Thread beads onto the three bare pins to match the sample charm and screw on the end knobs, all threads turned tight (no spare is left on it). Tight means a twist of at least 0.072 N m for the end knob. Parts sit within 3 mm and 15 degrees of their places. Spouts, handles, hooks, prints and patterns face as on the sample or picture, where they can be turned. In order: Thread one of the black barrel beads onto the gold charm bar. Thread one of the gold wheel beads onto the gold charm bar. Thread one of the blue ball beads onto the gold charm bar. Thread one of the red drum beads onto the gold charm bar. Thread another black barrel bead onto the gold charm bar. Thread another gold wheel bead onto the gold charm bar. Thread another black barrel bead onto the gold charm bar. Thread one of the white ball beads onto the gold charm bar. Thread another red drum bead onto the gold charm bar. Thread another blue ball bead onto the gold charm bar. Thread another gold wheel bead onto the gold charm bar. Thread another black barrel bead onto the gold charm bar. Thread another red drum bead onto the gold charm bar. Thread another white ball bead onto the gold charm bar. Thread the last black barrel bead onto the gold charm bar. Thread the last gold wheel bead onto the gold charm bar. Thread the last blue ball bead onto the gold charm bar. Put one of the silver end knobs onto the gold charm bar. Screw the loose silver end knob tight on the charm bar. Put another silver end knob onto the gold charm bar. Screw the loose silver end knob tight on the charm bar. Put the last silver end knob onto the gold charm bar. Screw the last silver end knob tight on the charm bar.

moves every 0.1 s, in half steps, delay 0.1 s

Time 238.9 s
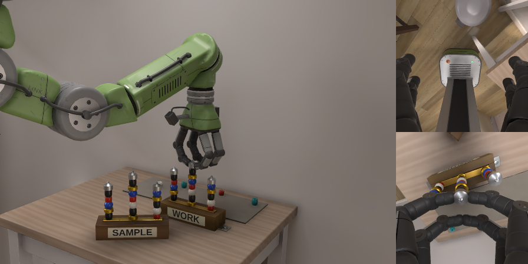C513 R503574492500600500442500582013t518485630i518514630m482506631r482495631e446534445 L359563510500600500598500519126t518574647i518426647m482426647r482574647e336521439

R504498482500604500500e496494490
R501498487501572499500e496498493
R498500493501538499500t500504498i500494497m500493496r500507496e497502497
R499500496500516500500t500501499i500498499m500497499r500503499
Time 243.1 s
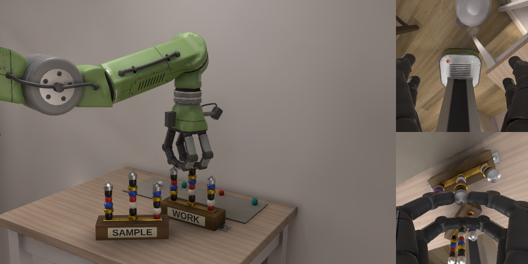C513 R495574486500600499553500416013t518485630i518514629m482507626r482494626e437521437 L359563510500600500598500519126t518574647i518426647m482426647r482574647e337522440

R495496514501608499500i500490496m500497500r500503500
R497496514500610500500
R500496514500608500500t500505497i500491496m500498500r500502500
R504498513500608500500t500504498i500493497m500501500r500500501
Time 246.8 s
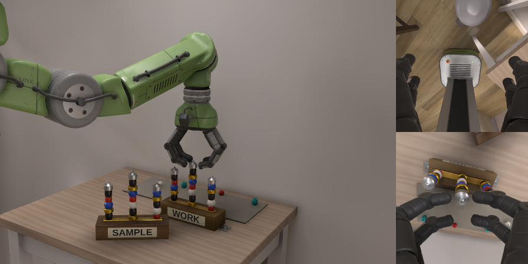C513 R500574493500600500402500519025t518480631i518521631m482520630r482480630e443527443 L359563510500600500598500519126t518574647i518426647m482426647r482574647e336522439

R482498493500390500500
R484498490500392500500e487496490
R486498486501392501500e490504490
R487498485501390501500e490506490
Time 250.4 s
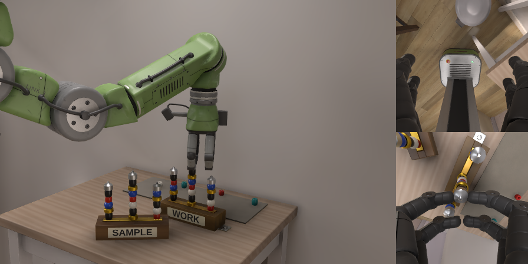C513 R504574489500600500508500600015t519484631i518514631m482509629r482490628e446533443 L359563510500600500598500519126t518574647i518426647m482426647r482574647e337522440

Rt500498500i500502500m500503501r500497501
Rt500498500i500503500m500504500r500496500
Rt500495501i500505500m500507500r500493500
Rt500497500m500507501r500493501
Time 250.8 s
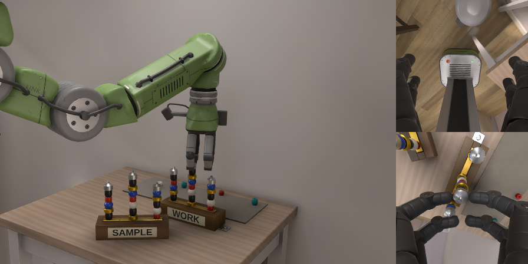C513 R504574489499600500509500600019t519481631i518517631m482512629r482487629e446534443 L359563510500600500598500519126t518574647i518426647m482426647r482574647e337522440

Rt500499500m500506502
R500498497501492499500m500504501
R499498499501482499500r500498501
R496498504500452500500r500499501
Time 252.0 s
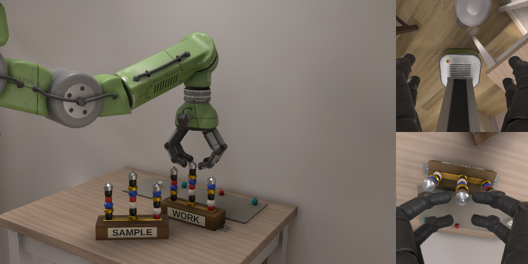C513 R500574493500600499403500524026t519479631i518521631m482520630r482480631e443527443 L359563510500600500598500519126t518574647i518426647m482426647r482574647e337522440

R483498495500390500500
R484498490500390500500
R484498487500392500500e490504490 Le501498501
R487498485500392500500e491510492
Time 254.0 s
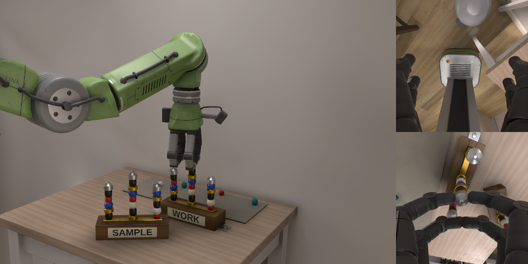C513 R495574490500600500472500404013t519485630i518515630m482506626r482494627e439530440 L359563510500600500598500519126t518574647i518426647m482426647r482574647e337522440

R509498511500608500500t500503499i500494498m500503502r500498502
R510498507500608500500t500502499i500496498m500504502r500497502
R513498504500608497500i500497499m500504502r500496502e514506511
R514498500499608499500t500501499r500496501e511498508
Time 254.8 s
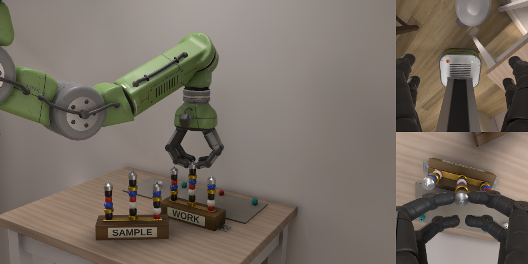C513 R501574493500600500407500536015t518484630i518515631m482512629r482489629e445533444 L359563510500600500598500519126t518574647i518426647m482426647r482574647e336522440

R511498486500610500500t500504498i499493496m500496498r500504498e506500500
R507498484500610500500t500504498i499492496m500495498e501500496
R504498482500606500500i499492497m500497499e500500494
R501498484500582500500i499493498e499500496
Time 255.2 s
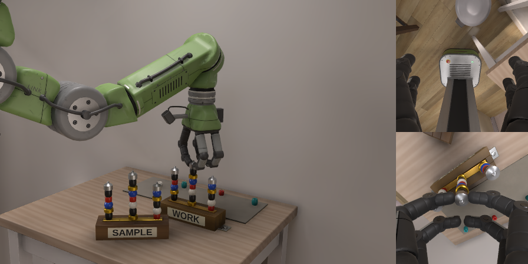C513 R503574491500600500464500593014t518485630i518515630m482509628r482491628e446533444 L359563510500600500598500519126t518574647i518426647m482426647r482574647e336522440

R500498489500548500500i499494498e499500496
R500498494500522500500t500501499i500497499e499500499
R500498497500508500500t500499500i500500499r500499500
R500498497500502500500t500499500i500501500m500502500
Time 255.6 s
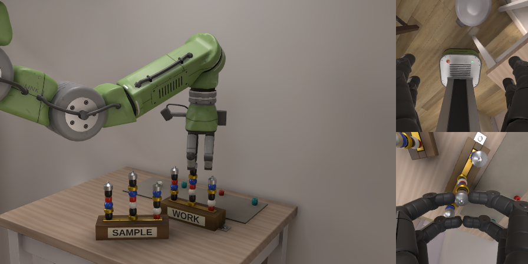C513 R503574489500600500507500600014t518485630i518515631m482508628r482492628e445533443 L359563510500600500598500519126t518574647i518426647m482426647r482574647e337522440

Rt500498500i500502500m500503500r500497500
Rt500498500i500502500m500504500r500497500
Rt500496499i500504499m500504500r500495500
Rt500497500i500505499m500508502r500492502
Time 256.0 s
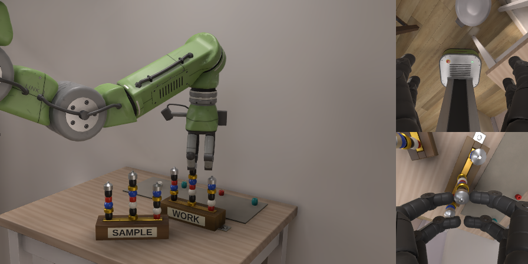C513 R504574488500600500508500600019t518482630i518517631m482510628r482490628e446533443 L359563510500600500598500519126t518574647i518426647m482426647r482574647e337522440

Ri500503499m500508502r500492502
R499498499500494500500i500501500m500507502r500494502
R499498501500484500500r500496501
R497498506501456499500m500502501r500498501
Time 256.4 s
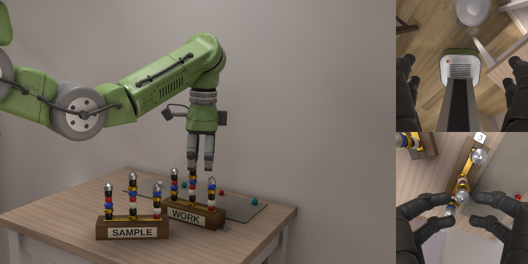C513 R504574488500600500506500600026t518479630i518521630m482518629r482482629e446533443 L359563510500600500598500519126t518574647i518426647m482426647r482574647e337522440

R496498510501420499500
R494498511500398500500
R490498510500392500500
R487498510500390500500
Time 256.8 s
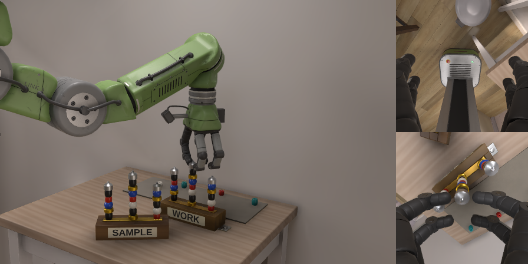C513 R503574491500600500454500589026t518479630i518521630m482520630r482480630e445531444 L359563510500600500598500519126t518574647i518426647m482426647r482574647e337522440

R483498509500390500500
R482498504500392500500
R482498502500392500500
R483498497500390500500
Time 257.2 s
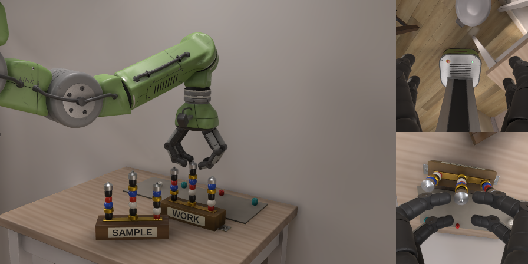C513 R500574493500600500403500525026t518479630i518521630m482520630r482480630e443527443 L359563510500600500598500519126t518574647i518426647m482426647r482574647e337522440

R483498495500392500500
R483498492500392500500e487496490
R484498487501390501500e489504489
R487498485501390501500e490506490
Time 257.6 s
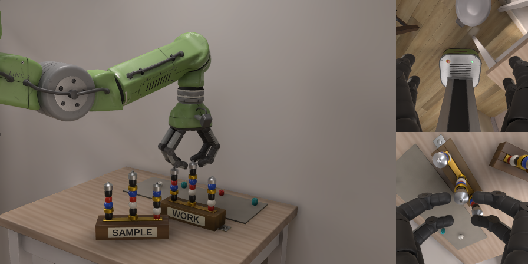C513 R497574493500600499416500445026t518479630i518521630m482520630r482480630e440525441 L359563510500600500598500519126t518574647i518426647m482426647r482574647e337522440

R490498485500392500500e490504490
R494498483500392500500e491504492
R497498480500390500500t500501500e494504492
R500498480500390500500t500506500i500496500m500495500r500505500e496502493
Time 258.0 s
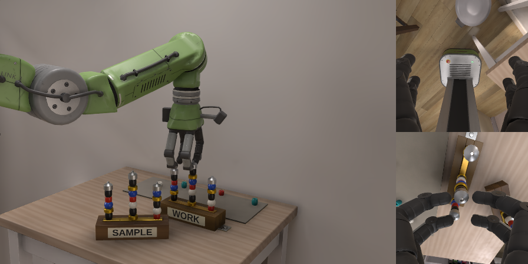C513 R495574490500600500485500401026t518479630i518521630m482520630r482480630e438526439 L359563510500600500598500519126t518574647i518426647m482426647r482574647e337522440

R503498483500392500500e499502496
R504498487500414500500i500496500e500498497
R503500491500448500500t500503500i500496500m500496500r500504500e500496497
R500500494500482500500t500498500i500499500m500499500r500501500
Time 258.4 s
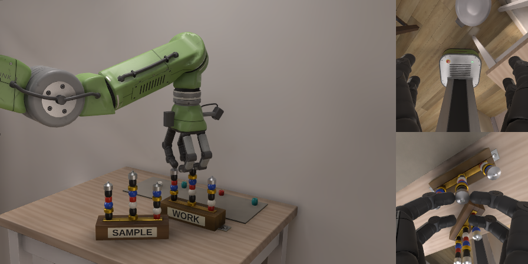C513 R495574486500600500557500418017t518485630i518518630m482516630r482484630e437526438 L359563510500600500598500519126t518574647i518426647m482426647r482574647e337522440

R497500497500508500500t500503497i500491496m500492496r500508496
R494498503500544500500t500509494i500484491m500485491r500515491
R493498510500582500500t500511493i500482489m500483489r500517489
R495498514500604500500t500510494i500486491m500491494r500510494
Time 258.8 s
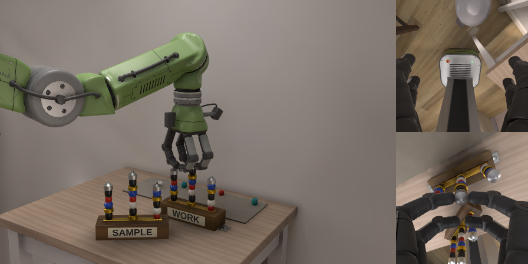C513 R495574486500600500552500415014t518485629i518515629m482508627r482492627e437527438 L359563510500600500598500519126t518574647i518426647m482426647r482574647e337522440

R496498516500608500500t501510496i500485493m500492497r500508497
R500496514501608499500t501509496i500487494m500494498r500506498
R502498513501610499500t501507497i500489495m500495499r500504499
R506498511500610500500t500505497i500491496m500498499r500502499
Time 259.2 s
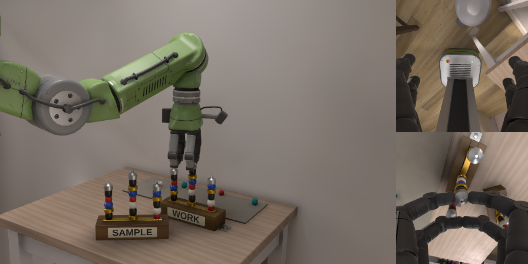C513 R495574490500600500475500403013t519485630i518515630m482506627r482494627e439531440 L359563510500600500598500519126t518574647i518426647m482426647r482574647e337522440

R510498510500608500500t500504498i500494497m500500501r500500501
R514498508500608500500t499503499i500496498m500502501r500498501e516506515
R514498505500610500500t500502500i500497499m500503502r500497502e513496510
R514498500500610500500i500497499m500503501r500497501e510496507
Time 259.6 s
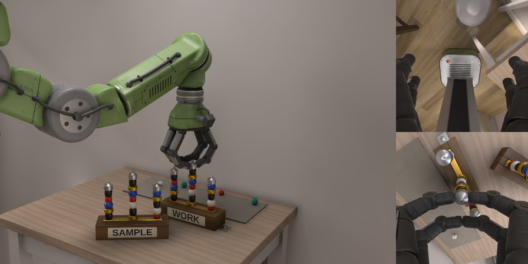C513 R497574493500600500411500454014t519485630i518515630m482507628r482493628e443534443 L359563510500600500598500519126t518574647i518426647m482426647r482574647e337522440

R514498497500608500500t500501499i500498499m500503501r500497501e511500506
R514498494501608499500t500501499i500498500m500503501e509500503
R514498491501610499500r500498501e506498500
R514498488500610500500t500502499m500501500r500499500e506502500
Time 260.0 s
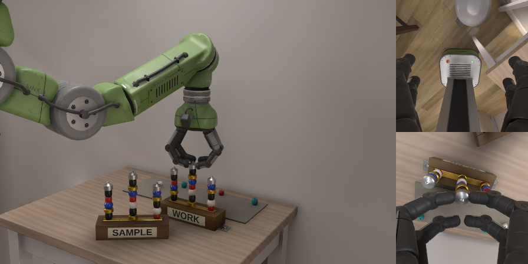C513 R501574493500600500406500535015t519485631i518516630m482510629r482490629e445533444 L359563510500600500598500519126t518574647i518426647m482426647r482574647e337522440

R511498486500608500500t500503499i500496498m500499500r500501500e506502500
R508498483500610500500i500495498m500498499r500502499e501500496
R504498482500610500500i500494497m500497499r500503499e498500493
R501498484500586500500m500498499r500502499e497500494
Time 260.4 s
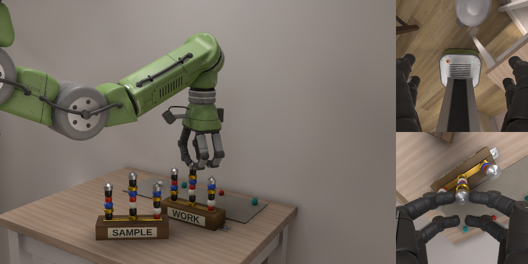C513 R503574490500600500463500593015t519485631i518516631m482511629r482490629e446533444 L359563510500600500598500519126t518574647i518426647m482426647r482574647e337522440

R500498489500550500500i501495498m500499500r500501500e499502496
R498498493500524500500t500501499i500498499r500499500e499502499
R499498496500510500500t500499500i500500501m500501500
Ri500501500m500502500r500498500
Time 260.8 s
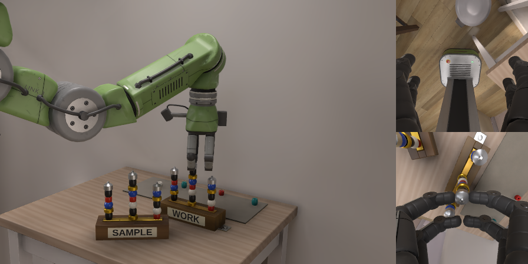C513 R504574488500600500507500600015t519485631i518516631m482509629r482491629e445534443 L359563510500600500598500519126t518574647i518426647m482426647r482574647e337522440

R499498499500500500500t500498500i500502500m500503500r500497500
Rt500498500i500503499m500504500r500497500
Rt500496500i500504500m500504501r500496501
Rt500496500i500504500m500508501r500492501
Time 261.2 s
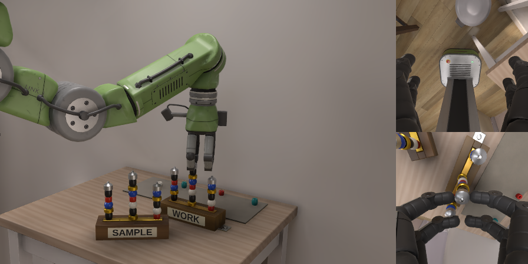C513 R504574488500600500509500600019t519483631i518518631m482512629r482488629e446533443 L359563510500600500598500519126t518574647i518426647m482426647r482574647e337522440

Ri500502500m500507501
R499498499500494500500t500499500r500494501
R500498500500486500500m500503501
R499498504500462500500
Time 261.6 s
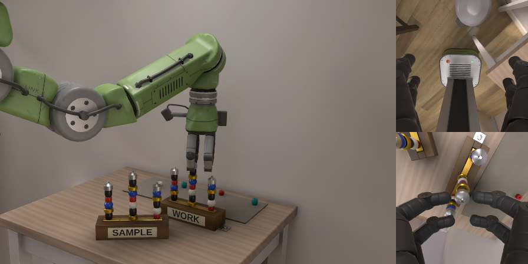C513 R504574488500600500507500600026t519479631i518521631m482519630r482481630e446533443 L359563510500600500598500519126t518574647i518426647m482426647r482574647e337522440

R497498509500428500500
R494498511501408499500
R492498511501402499500
R487498510500400500500
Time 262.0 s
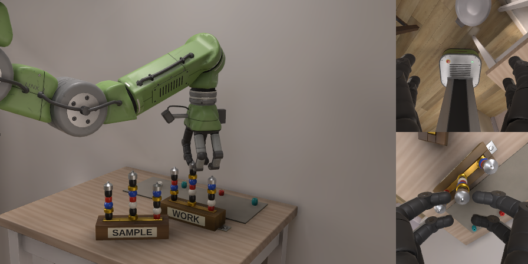C513 R503574491500600500460500592026t519479631i518521631m482520631r482480630e445531444 L359563510500600500598500519126t518574647i518426647m482426647r482574647e337522440

R486496509500402500500
R486498506500402500500
R486498503500400500500
R483498500500400500500
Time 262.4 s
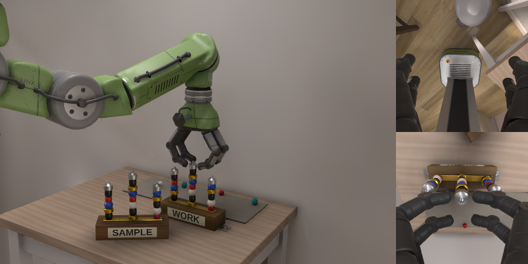C513 R501574493500600500408500539026t519479631i518521631m482520631r482480630e444528444 L359563510500600500598500519126t518574647i518426647m482426647r482574647e337522440

R483498497500402500500
R483498495500402500500
R483498492500402500500
R486498489500400500500e490504490 Le501498501
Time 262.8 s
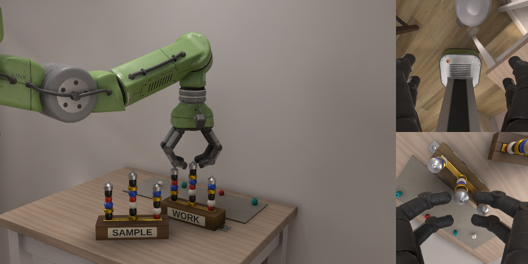C513 R498574493500600500406500465026t519479631i518521631m482520631r482480630e441525442 L359563510500600500598500519126t518574647i518426647m482426647r482574647e337522440

R488498486500400500500e493514493 Le500496500
R490498485500402500500e493508493
R493498485500402500500e493500493
R494498483500400500500e496500493
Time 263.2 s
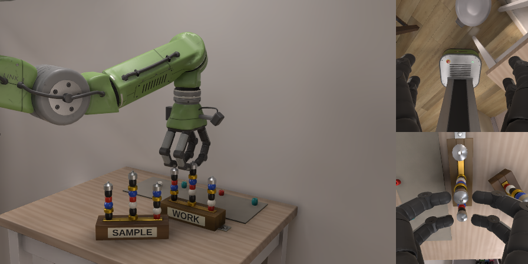C513 R495574491501600500456500410026t519479631i518521631m482520631r482480630e439526440 L359563510500600500598500519126t518574647i518426647m482426647r482574647e337522440

R497498483500400500500e496504493
R498500484499418501500
R501498490500448500500
R500498494500476500500
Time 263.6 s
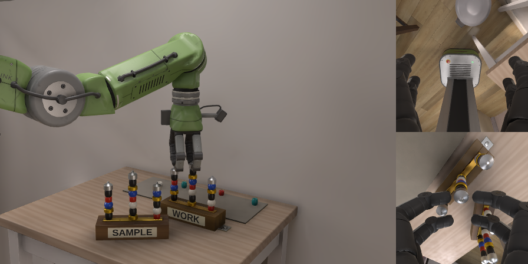C513 R495574488500600500525500403026t519479631i518521631m482520631r482480630e437526438 L359563510500600500598500519126t518574647i518426647m482426647r482574647e336522439

R499498496500492500500
R499498499
hold
hold
hold
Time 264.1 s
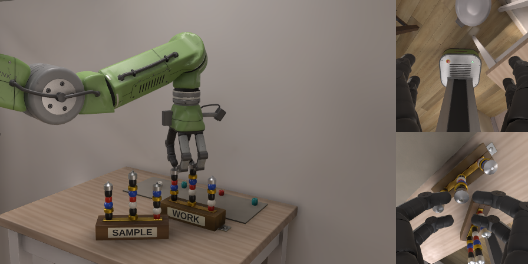C513 R495574487500600500536500407026t519479631i518521631m482520631r482480630e437525438 L359563510500600500598500519126t518574647i518426647m482426647r482574647e337522440

Rt500504500i500497500m500497500r500502500
Rt500506500i500495500m500495500r500505500
Ri500495500m500495500
Rt500504500i500495500m500495500r500505500
Rt500498500i500494500m500495500r500505500
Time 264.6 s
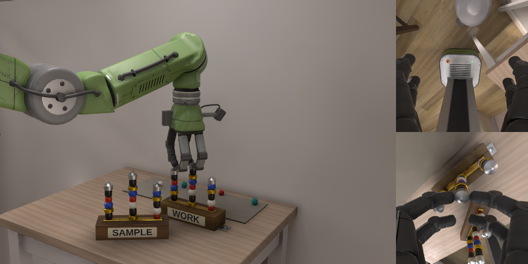C513 R495574487500600500536500407017t519484631i518517631m482516631r482484630e437525438 L359563510500600500598500519126t518574647i518426647m482426647r482574647e336522439

Ri500500499m500495500r500505500
Rm500495500r500505500
Rm500495500r500505500
R499500499m500495500r500505500
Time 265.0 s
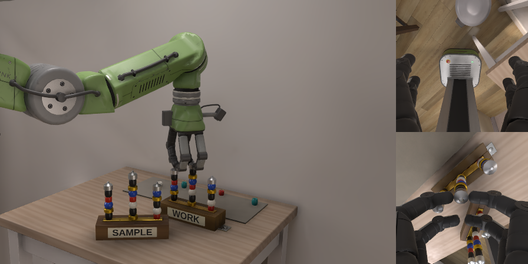C513 R495574487500600500536500407018t519482631i518516631m482510631r482490630e437525438 L359563510500600500598500519126t518574647i518426647m482426647r482574647e336522439

Rm500495500r500505500
Rt500502500i500499500m500499500r500501500
Rt500508497i500490496m500492495r500508495
Rt500514493i500482490m500484488r500516489
Rt500516490i500478486m500480484r500520485
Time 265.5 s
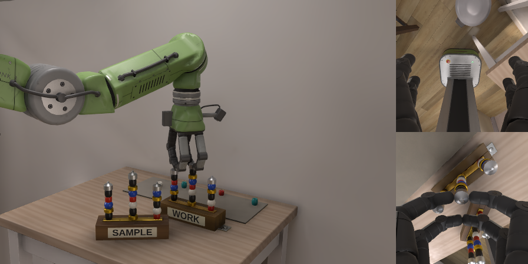C513 R495574487500600500536500407016t519484631i518516630m482506631r482493630e437525438 L359563510500600500598500519126t518574647i518426647m482426647r482574647e336522440

Ri500479487
Rt500515491i500478487m500480486
hold
hold
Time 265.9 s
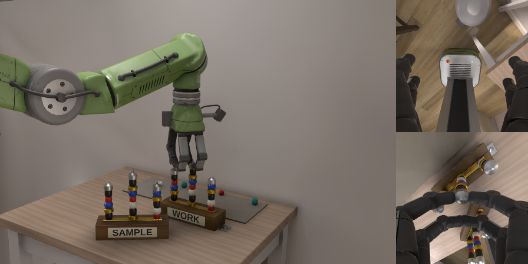C513 R495574487500600500536500407013t519486630i518515630m482505629r482495629e437525438 L359563510500600500598500519126t518574647i518426647m482426647r482574647e336522439

R499498499500510500500
R499498501500526500500
R497498506500558500500
R497498511500588500500
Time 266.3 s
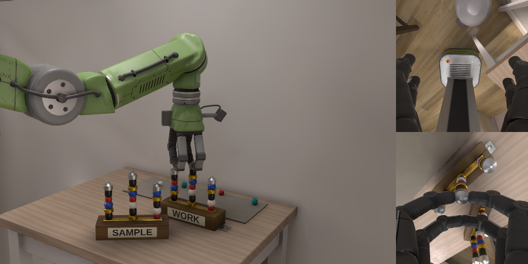C513 R495574488500600499527499404013t519486631i518515630m482505629r482495629e438526438 L359563510500600500598500519126t518574647i518426647m482426647r482574647e336522439

R502498513501602499500
R504498513501604499500
R507498513500604500500
R510498510500604500500
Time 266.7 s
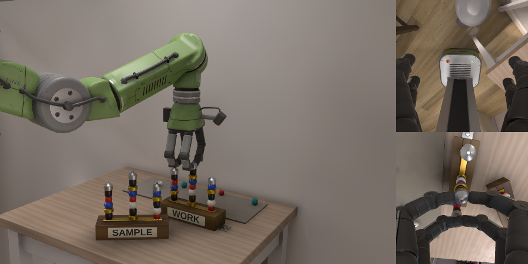C513 R495574491500600499457500410013t519486631i518515630m482505629r482495629e440530441 L359563510500600500598500519126t518574647i518426647m482426647r482574647e336522439

R513498507501604499500
R513498504501604499500
R516496501501606499500e511502508
R516496498501606499500e511496506
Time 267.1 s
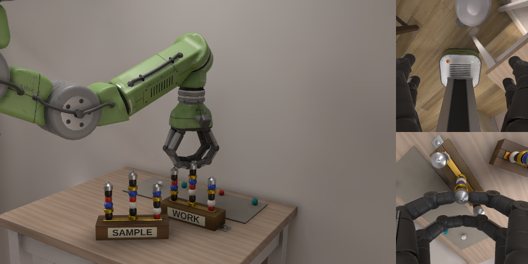C513 R498574493500600499405500468013t519486631i518515630m482505629r482495629e443533444 L359563510500600500598500519126t518574647i518426647m482426647r482574647e336522439

R515498496501604499500e511502506 Le501498501
R514498494500598500500e510504504
R510498493499570499500e504496501
R506498494499540499500e501498501
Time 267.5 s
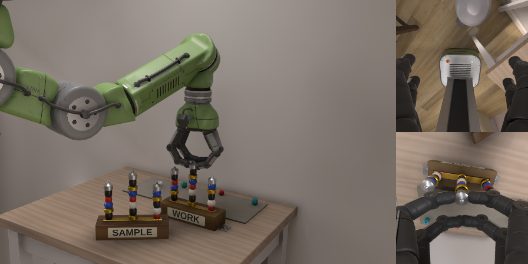C513 R501574493499600500410499544012t519486631i518514630m482505629r482495629e445533445 L359563510500600500598500519126t518574647i518426647m482426647r482574647e336521439

Rt499513491i501480488m500482487r500518488
R500496497501504499500t499514490i501478486m500480485r500519486
hold
Rt501513491i501480488m500482487r500518488
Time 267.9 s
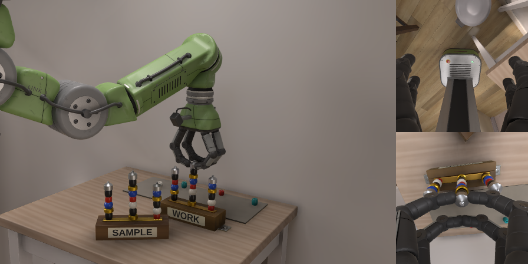C513 R502574493500600500420500560012t518487631i518514630m482505629r482495629e446533445 L359563510500600500598500519126t518574647i518426647m482426647r482574647e336521439

Rt501510493i500484491m500485490r500514491
Rt500504498i500494497m500494497r500505497
R499498496t499499500i500500501m500500501r500500501
Rt499499500i500501500m500501500r500499500
